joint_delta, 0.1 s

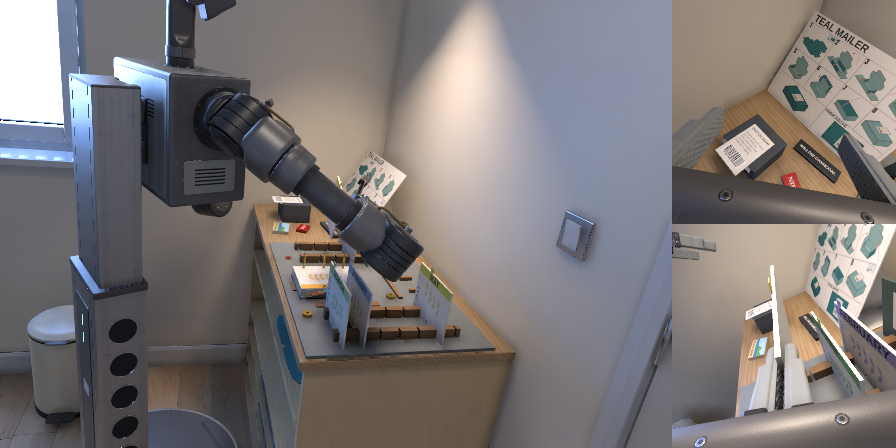R joints 45 44 -70 115 -10 -11 -113, 532 -57 219, 48 85 -23, 84 -52 -15, 4. L joints 26 -3 19 131 -31 -95 21, 585 342 320, 85 20 -49, 24 -97 2, 110. Torso joints 803. Base. Camera -417 -1123 652, 62 71 -33, 77 -62 12

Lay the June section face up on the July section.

R394509529564628458507496 L500499501501501500499500 B500500500
